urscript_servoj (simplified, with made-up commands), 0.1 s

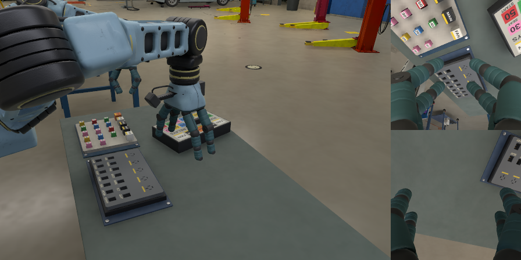R joints 26 121 -18 123 -61 84 110, 332 -397 273, 0 0 -100, 0 100 0, 112, tips 19 -66 131, 19 66 131, -19 66 131, -19 -66 131. L joints 117 30 -126 79 -45 77 -9, 507 136 201, -20 -22 -95, 74 -68 0, 33, tips 19 25 131, 19 -24 131, -19 -24 131, -19 24 131. Torso joints 709. Base. Camera -57 -840 599, 61 64 -46, 73 -68 2
right: servoj([0.4590, 2.1076, -0.3161, 2.1508, -1.0619, 1.4704, 1.9168])
right: rq_move(0)
right: set_thumb([0.019, -0.066, 0.131])
right: set_index([0.019, 0.066, 0.131])
right: set_middle([-0.019, 0.066, 0.131])
right: set_ring([-0.019, -0.066, 0.131])
left: servoj([2.0366, 0.5161, -2.1915, 1.3796, -0.7779, 1.3389, -0.1488])
left: rq_move(181)
left: set_thumb([0.019, 0.025, 0.131])
left: set_index([0.019, -0.024, 0.131])
left: set_middle([-0.019, -0.024, 0.131])
left: set_ring([-0.019, 0.024, 0.131])
set_torso([0.709])
set_base([0.000, 0.000, 0.0000])

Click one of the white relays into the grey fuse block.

right: servoj([0.4584, 2.1077, -0.3176, 2.1524, -1.0640, 1.4686, 1.9178])
left: servoj([1.9616, 0.6303, -2.1861, 1.4036, -0.8085, 1.2864, -0.0869])
left: rq_move(173)
left: set_thumb([0.019, 0.026, 0.131])
left: set_index([0.019, -0.026, 0.131])
left: set_middle([-0.019, -0.026, 0.131])
left: set_ring([-0.019, 0.026, 0.131])
set_torso([0.710])
set_base([0.000, 0.000, -0.0001])
